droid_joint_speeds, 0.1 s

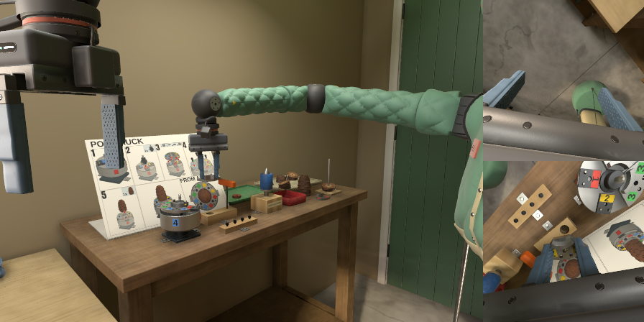R joints 99 31 -97 93 -82 87 118, 830 -66 158, -1 -1 -100, 84 54 -1, 33. L joints -22 122 20 100 118 -80 19, 706 567 294, 0 0 -100, 0 -100 0, 110. Torso joints 630. Base. Camera 446 827 350, 30 -94 -16, -95 -30 -1

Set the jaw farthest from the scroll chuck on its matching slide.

[-0.10, -0.41, 0.00, -0.45, -0.04, -0.04, 0.64, 0.79, 0.00, 0.00, 0.00, 0.02, -0.01, 0.01, 0.01, 0.00, 0.012, 0.000, 0.000, 0.00]
